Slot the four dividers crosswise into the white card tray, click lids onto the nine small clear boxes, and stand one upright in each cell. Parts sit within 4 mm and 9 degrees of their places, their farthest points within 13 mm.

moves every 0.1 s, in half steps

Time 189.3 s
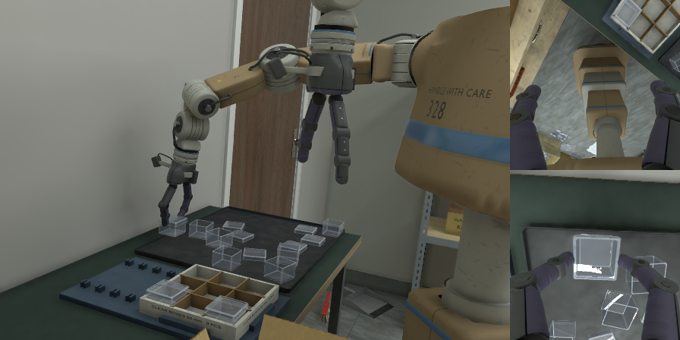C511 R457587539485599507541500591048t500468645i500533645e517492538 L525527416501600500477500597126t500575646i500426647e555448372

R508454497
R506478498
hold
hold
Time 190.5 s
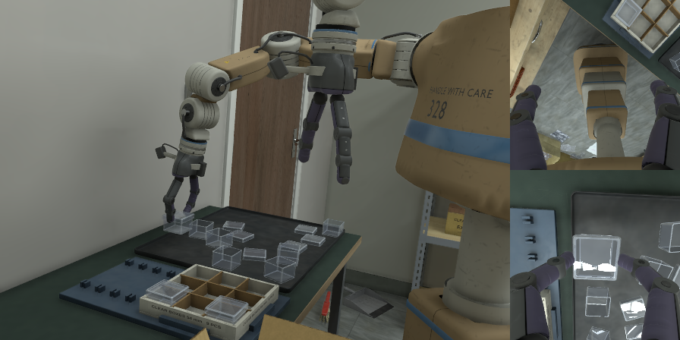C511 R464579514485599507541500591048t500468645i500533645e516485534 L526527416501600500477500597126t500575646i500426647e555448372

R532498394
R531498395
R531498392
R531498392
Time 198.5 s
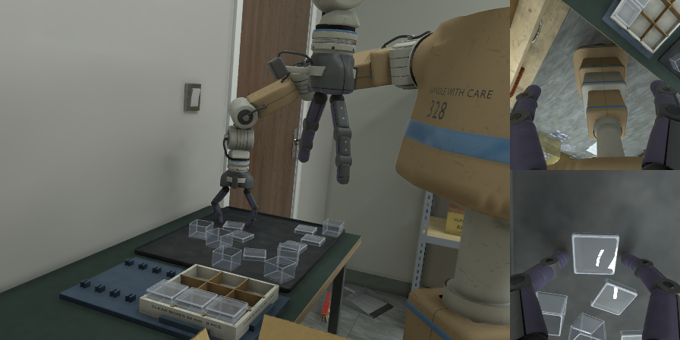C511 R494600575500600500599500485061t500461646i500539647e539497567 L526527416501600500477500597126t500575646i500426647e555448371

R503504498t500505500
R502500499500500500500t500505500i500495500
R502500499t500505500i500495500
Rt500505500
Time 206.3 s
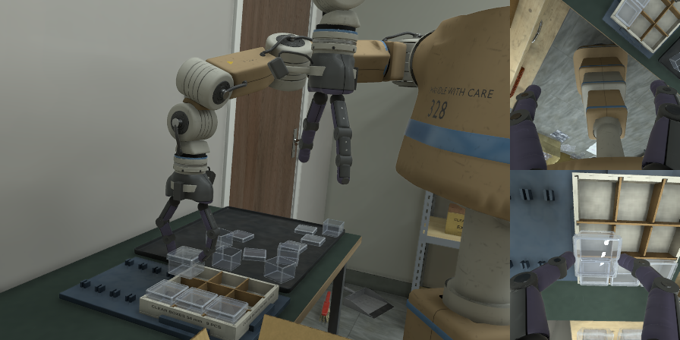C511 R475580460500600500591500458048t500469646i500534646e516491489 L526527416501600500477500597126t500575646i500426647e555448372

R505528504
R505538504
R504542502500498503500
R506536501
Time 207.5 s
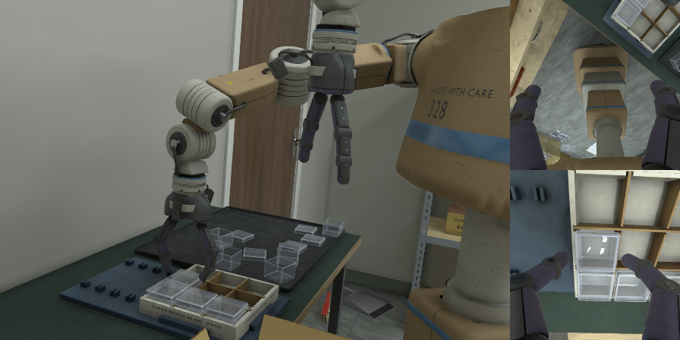C511 R475588460500600500591500459063t500461646i500540646e518497486 L526527416501600500477500597126t500575646i500426647e555448372

R508464504t500499500i500499500
R508476501
hold
hold
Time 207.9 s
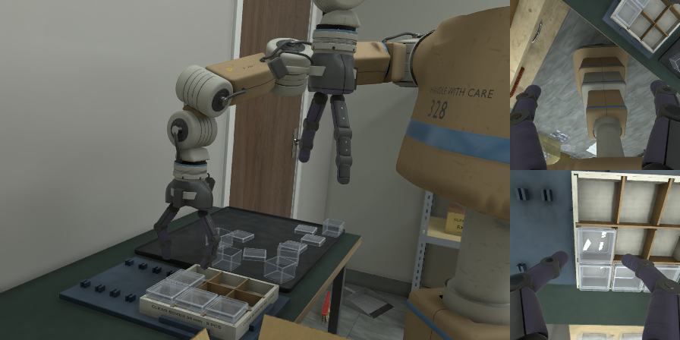C511 R475583460500600500591500459063t500460646i500540646e517493489 L526527416501600500477500597126t500575646i500426647e555448372

hold
B501500495
B503502482
B507504465
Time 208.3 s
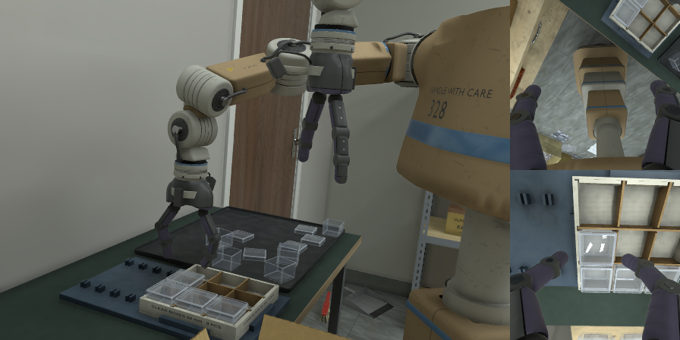C511 R475583462500600500590500457063t500460646i500540646e518493490 L525527418500600500479500598126t500575646i500426647e553448373

B510506449
B512507440
B512508438
B512507442
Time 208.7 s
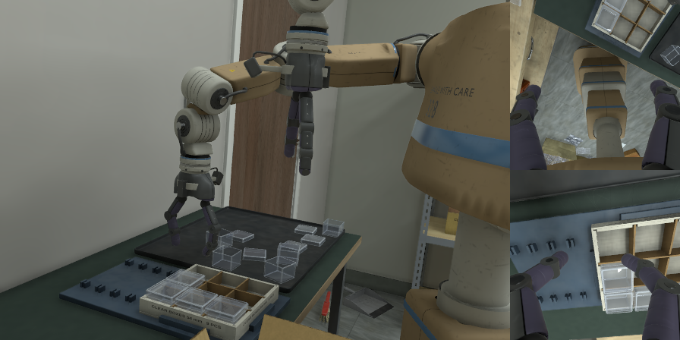C511 R475583480500600500582500442063t500460646i500540646e522493501 L517528428501600500496500600126t500575646i500426647e538448379

B509505454
B506503471
hold
hold
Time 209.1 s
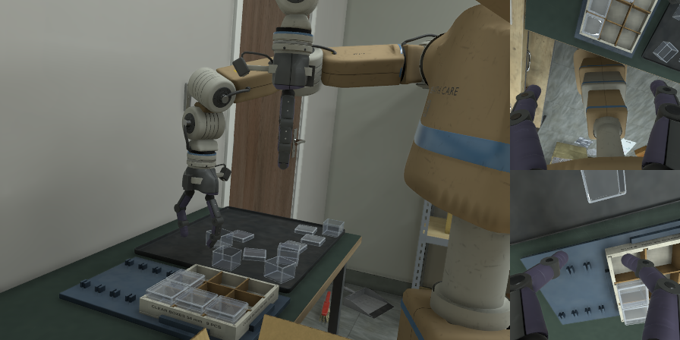C511 R477583491500600500576500435063t500460646i500540646e525493507 L513527435501600500506500600126t500575646i500426647e529448384

hold
hold
hold
hold
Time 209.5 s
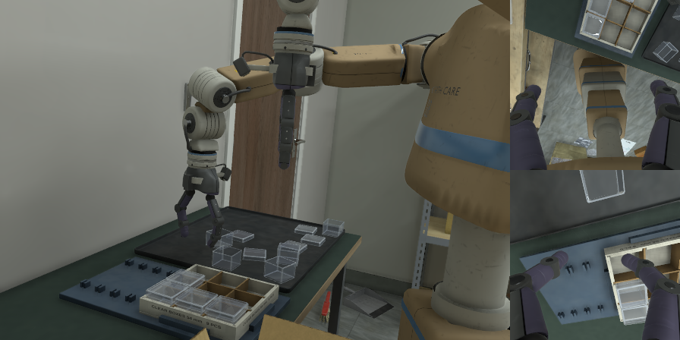C511 R477583490500600500576500435063t500460646i500540646e525493506 L513527434501600500505500600126t500575646i500426647e530448384

R506496501
hold
hold
R512498521
R521500544500498500500
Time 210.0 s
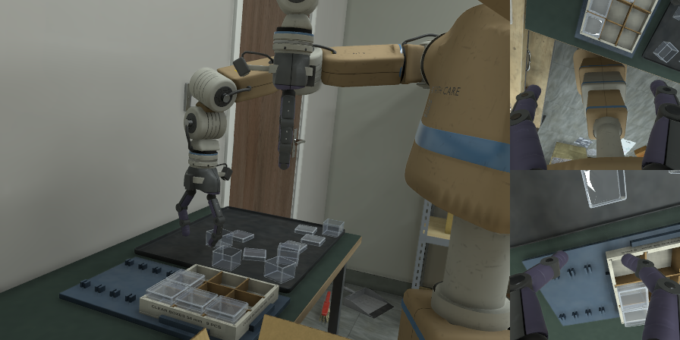C511 R478583493500600500576500435063t500460646i500540646e525493509 L513527434501600500505500600126t500575646i500426647e530448384

R531504571500494500500
R537506594500494500500
R538506603500494500500
R540504604500492500500
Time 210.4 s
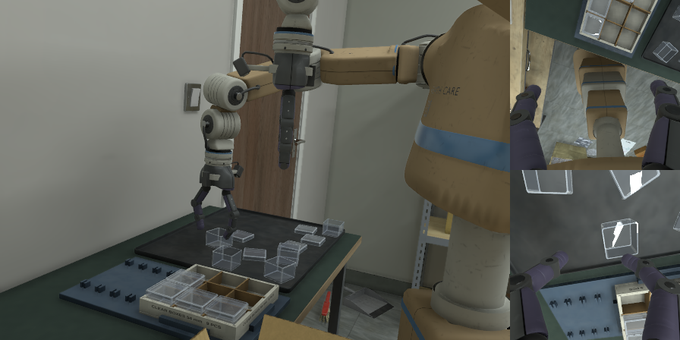C511 R485585513500600500579500439063t500460646i500540646e528492531 L513527435501600500505500600126t500575646i500426647e530448383

R540504604500492500500
R540506604500494500500
R538506603500494500500
R537506601502494499500
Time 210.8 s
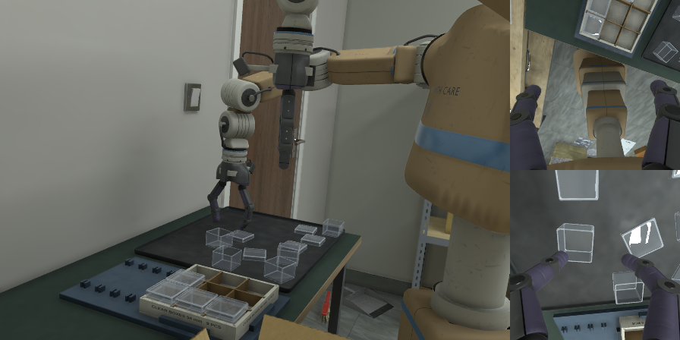C511 R493587537500600500582500443063t500460646i500540646e537491550 L513527435501600500505500600126t500575646i500426647e530448383

R536506599502494499500
R534504589500494500500
R526502568
R517500542500498500500
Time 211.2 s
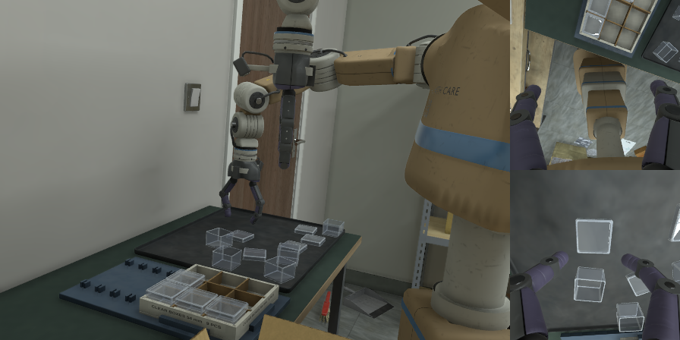C511 R499589554500600499584500446063t500460646i500540646e545491560 L514527435501600500505500600126t500575646i500426647e530448383

R509498516502498499500
R504496502
hold
hold
hold
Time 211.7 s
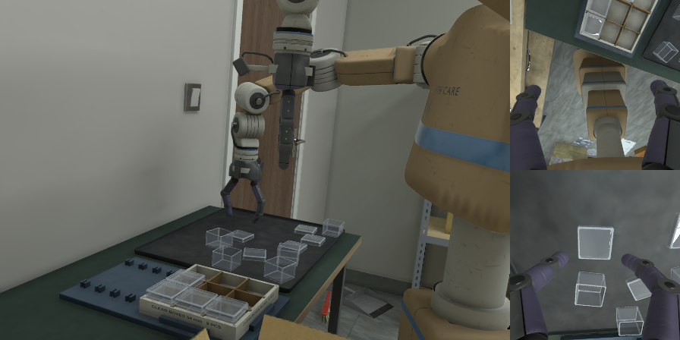C511 R499589556500600500584500446063t500460646i500540646e546491561 L513527434501600500505500600126t500575646i500426647e530448383

hold
hold
R501496494
R500496493
hold
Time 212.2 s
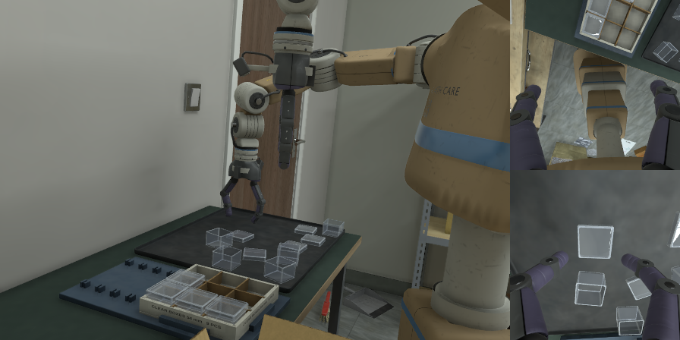C511 R499589555500600500584500446063t500460646i500540646e546491561 L513527435501600500505500600126t500575646i500426647e530448383

hold
R502498499
R503510500
R504526499
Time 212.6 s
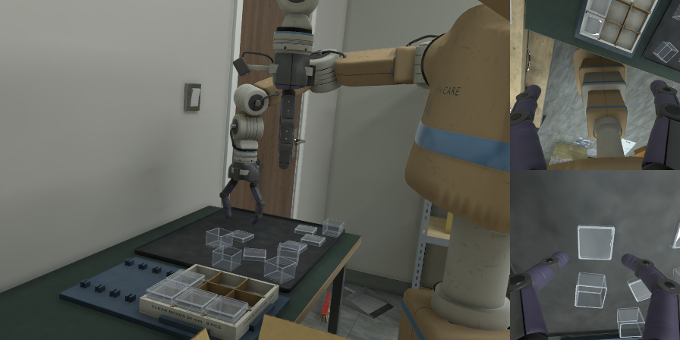C511 R499591555500600500584500446063t500460646i500540646e545492560 L513527434501600500505500600126t500575646i500426647e530448383

R504538499
R503542498
R503534498
R503526498t500505500i500495500
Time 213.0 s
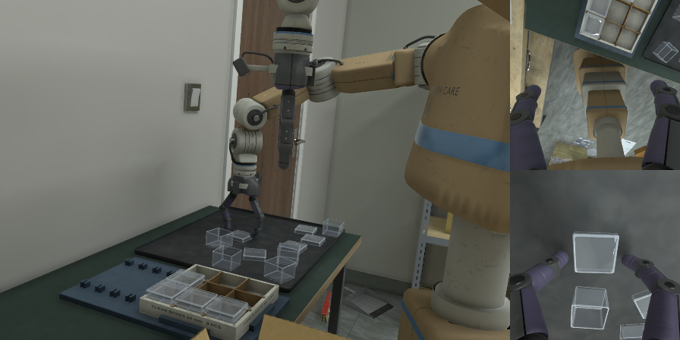C511 R499600555501600500584499446063t500460646i500539646e544497558 L513527435501600500505500600126t500575646i500426647e530448383

R503514498
R503506498t500505500i500495500
Rt500505500i500495500
Rt500505500
